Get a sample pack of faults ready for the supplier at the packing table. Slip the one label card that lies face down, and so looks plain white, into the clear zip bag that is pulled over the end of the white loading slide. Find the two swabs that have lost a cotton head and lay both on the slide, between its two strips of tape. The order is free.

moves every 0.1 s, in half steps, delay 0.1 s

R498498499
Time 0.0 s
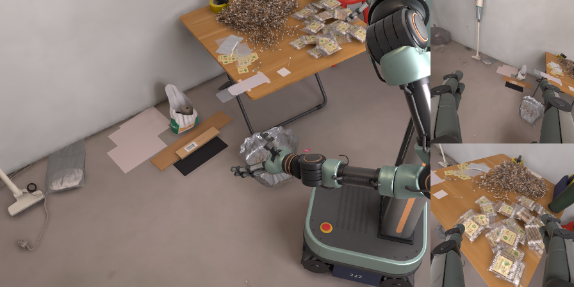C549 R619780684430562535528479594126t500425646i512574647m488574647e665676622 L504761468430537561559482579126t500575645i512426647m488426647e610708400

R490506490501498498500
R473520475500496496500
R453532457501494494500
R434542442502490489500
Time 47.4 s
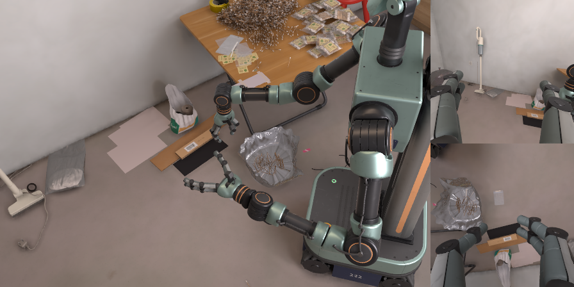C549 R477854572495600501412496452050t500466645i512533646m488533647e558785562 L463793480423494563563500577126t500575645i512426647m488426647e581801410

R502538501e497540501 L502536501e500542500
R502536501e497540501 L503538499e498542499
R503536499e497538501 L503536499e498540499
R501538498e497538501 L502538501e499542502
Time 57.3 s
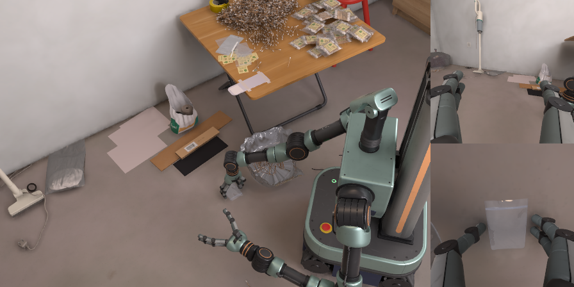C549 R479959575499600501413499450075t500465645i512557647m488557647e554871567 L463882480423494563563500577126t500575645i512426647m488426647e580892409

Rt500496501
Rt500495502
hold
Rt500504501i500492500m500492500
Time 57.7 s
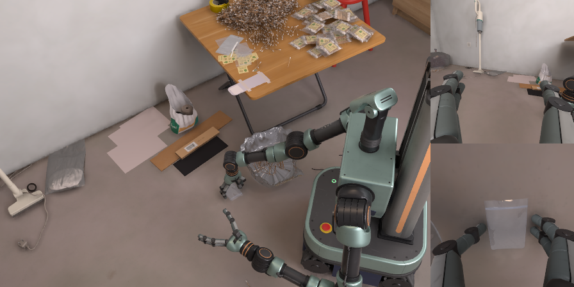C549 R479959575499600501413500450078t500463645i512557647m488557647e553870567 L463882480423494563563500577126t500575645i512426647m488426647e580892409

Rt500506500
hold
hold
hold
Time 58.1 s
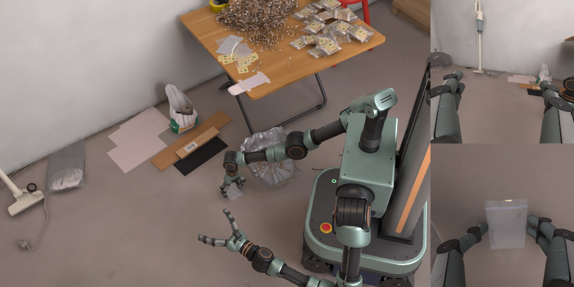C549 R479959575499600501413500450065t500468645i512550647m488550647e553870567 L463882480423494563563500577126t500575645i512426647m488426647e580892409

hold
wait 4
R501498498499500502500
hold
R502498501499500502500
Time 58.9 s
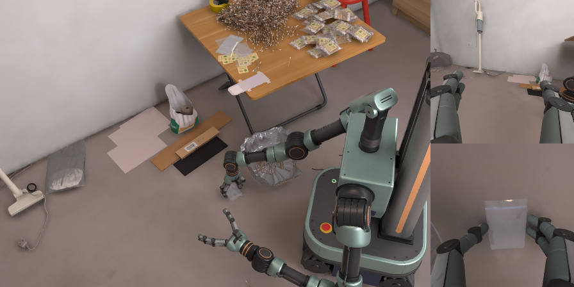C549 R479959575499600501413499450065t500468645i512550647m488550647e553871567 L463882480423494563563500577126t500575645i512426647m488426647e580892409

hold
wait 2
Rt500502500i500496500m500496500
hold
Rt500501500
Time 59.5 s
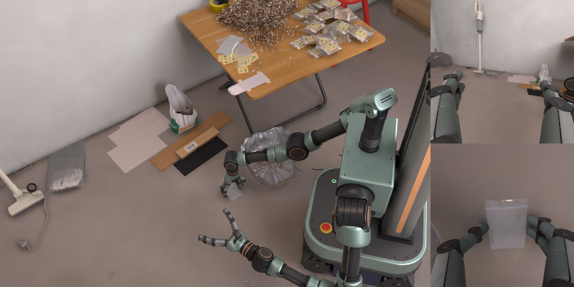C549 R479959575498600501413499450064t500468645i512550647m488550647e554872567 L463882480423494563563500577126t500575645i512426647m488426647e580892409

hold
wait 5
R501494498501498498500
R501492498
R500492500
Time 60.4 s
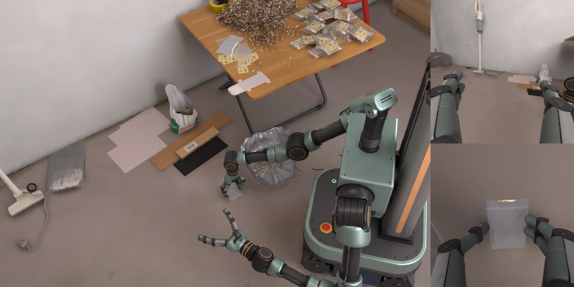C549 R479959575499600501414499450060t500469645i512546647m488546647e554871566 L463882480423494563563500577126t500575645i512426647m488426647e580892409

hold
hold
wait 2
Rt500499500i500508500m500508500
hold
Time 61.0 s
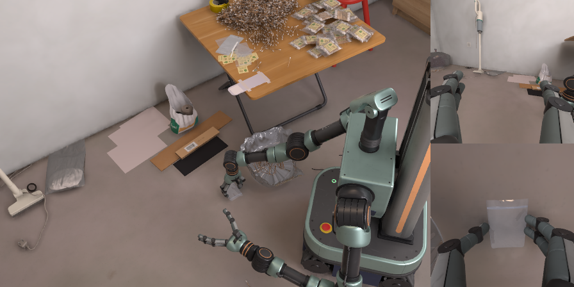C549 R479958575499600501414500449060t500469645i512546647m488546647e554872566 L463882480423494563563500577126t500575645i512426647m488426647e580892409

hold
Rt500499500
hold
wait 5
R500500500
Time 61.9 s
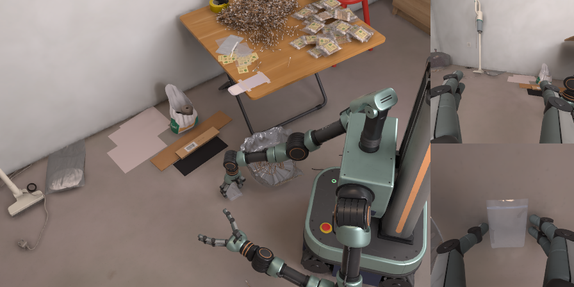C549 R479958575499600501414500449069t500468645i512554647m488554647e554872566 L463882480423494563563500577126t500575645i512426647m488426647e580892409

R500502500
hold
R500500500
R502500501
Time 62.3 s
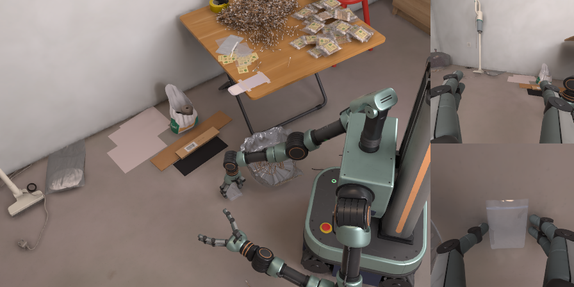C549 R479958575499600501414500449069t500468645i512554647m488554647e553871567 L463882480423494563563500577126t500575645i512426647m488426647e580892409

R503500499
R503502499
hold
hold
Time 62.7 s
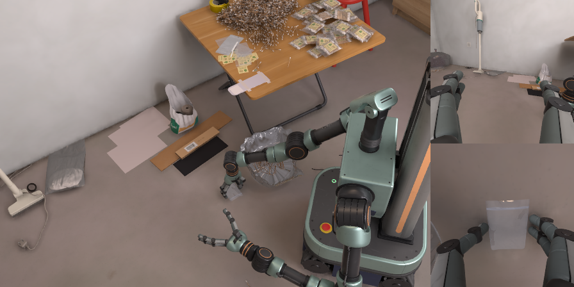C549 R479959575499600501414500449069t500468645i512554647m488554647e553871567 L463882480423494563563500577126t500575645i512426647m488426647e580892409

hold
Ri500501500
Rt500501501
Ri500502500
Rt500502500
Ri500500499
R500498500499498497500t500501499i500499500
R498498499500498496500t500501499
Rt500499499
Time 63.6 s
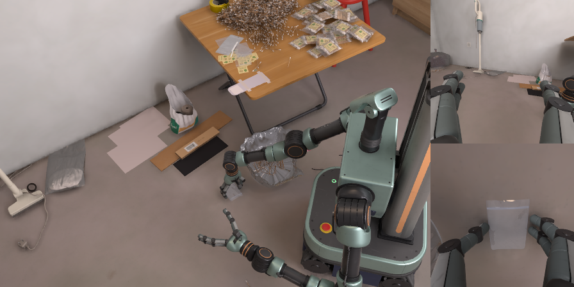C549 R479959575501600501414501449067t500469645i512555646m488553647e552869567 L463882480423494563563500577126t500575645i512426647m488426647e580892409

R503498499t500498500m500502499
Rm500503499
Rt500499501
Rt500501501m500501500
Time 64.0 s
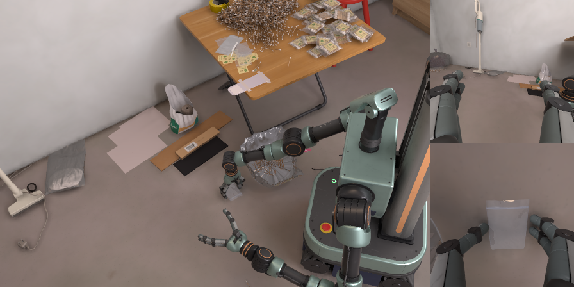C549 R479959575501600501414502449070t500468645i512555647m488555646e550866568 L463882480423494563563500577126t500575645i512426647m488426647e580892409

Rt500505501i500499500m500499501
Rt500505500i500498500
hold
Rm500499500
Rm500498500
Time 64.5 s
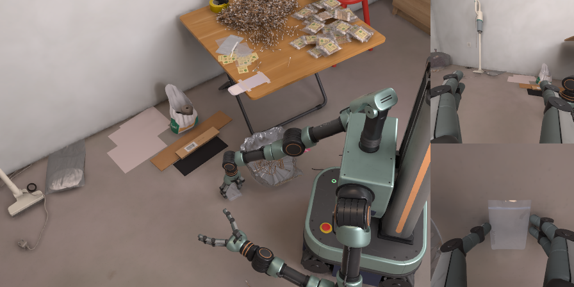C549 R479959575501600501414502449064t500473646i512554647m488553646e550866568 L463882480423494563563500577126t500575645i512426647m488426647e580892409

hold
Rm500497499
Ri500500501
Ri500501500m500499500
Rm500502501
Ri500502500
hold
Rt500503500m500501500
hold
Rm500502499
Ri500500499
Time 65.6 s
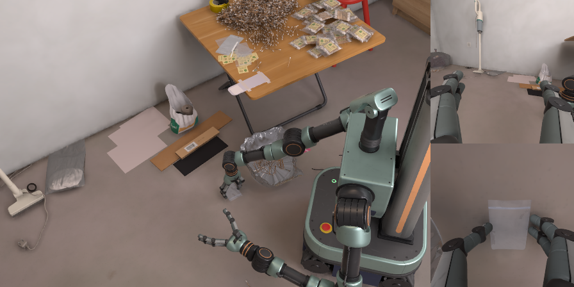C549 R479959575501600501414502449062t500475646i512555647m488554647e550866568 L463882480423494563563500577126t500575645i512426647m488426647e580892409

hold
Ri500499499m500500501
Rm500499500
Ri500499501m500499501
Rm500498501
Rm500497501
hold
Rm500497500
Rm500497499
hold
Ri500501500m500499499
Rm500502500
